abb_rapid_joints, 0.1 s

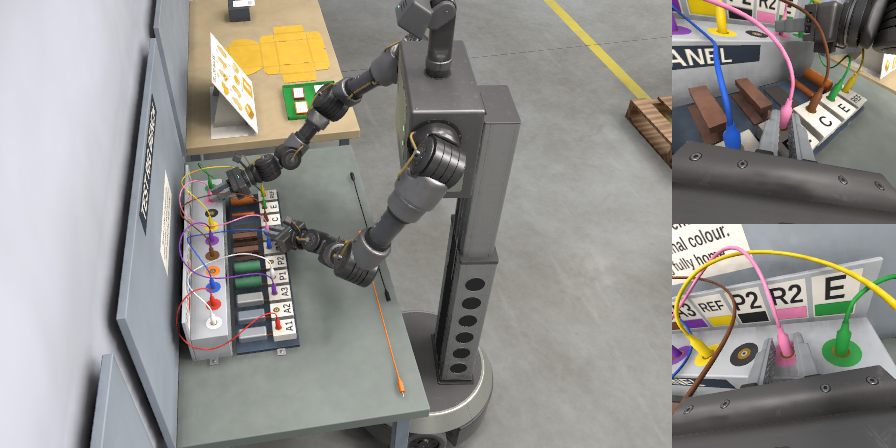R joints 47 25 -93 56 26 -8 -108, 731 -195 119, 89 35 -28, 36 -93 0, 25. L joints 30 6 -94 64 36 -15 -134, 535 -84 58, 77 -56 -30, -59 -81 0, 13. Torso joints 910. Base. Camera 290 1429 1494, 1 -73 -68, -100 0 -2
T_ROB_R: MoveAbsJ [46.8,25.5,-93.0,56.0,26.5,-8.3,-107.6], vmax, fine, tool0;
T_ROB_R: g_MoveTo 24.6;
T_ROB_L: MoveAbsJ [29.9,5.9,-93.7,63.6,35.5,-14.9,-134.1], vmax, fine, tool0;
T_ROB_L: g_MoveTo 12.5;
Set_torso [910.2];
Set_base [0.0,0.0,0.0];

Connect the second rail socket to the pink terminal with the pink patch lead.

T_ROB_R: MoveAbsJ [46.7,25.4,-92.9,55.7,26.6,-8.0,-107.6], vmax, fine, tool0;
T_ROB_R: g_MoveTo 28.9;
T_ROB_L: MoveAbsJ [29.9,5.8,-93.7,63.6,35.5,-15.0,-134.1], vmax, fine, tool0;
T_ROB_L: g_MoveTo 23.0;
Set_base [-0.1,0.0,0.0];
